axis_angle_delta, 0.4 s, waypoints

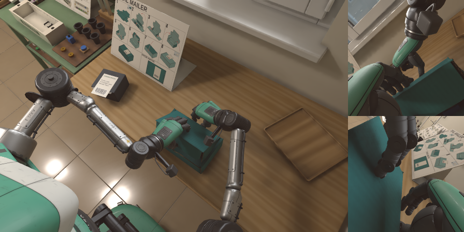R 622 15 61, 3 24 -97, 13 96 24, 17, tips 15 31 124, 24 62 125, 6 63 125, -10 40 66, -21 39 60. L 505 9 121, 34 2 -94, -94 -4 -34, 51, tips 15 -14 125, 21 -80 125, 4 -80 125, -12 -81 122, -27 -83 109. Base. Camera 267 -259 870, 33 39 -86, 65 -75 -9

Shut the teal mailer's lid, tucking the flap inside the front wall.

right position: 0.0 0.0 0.0; gripper: 1.7; thumb: 0.0 0.0 0.0; index: 0.0 0.0 0.0; middle: 0.0 0.0 0.0; ring: 0.0 0.0 0.0; little: -0.1 0.0 -0.1
left position: -0.4 0.0 -1.2; rotation: 0.05 -1.00 -0.01 7.4; gripper: 4.8; thumb: 0.1 -0.3 -0.1; index: -0.1 0.1 0.0; middle: 0.0 0.1 0.0; ring: 0.0 0.0 0.0; little: 0.0 0.0 0.1
base: 0.0 0.0 0.0
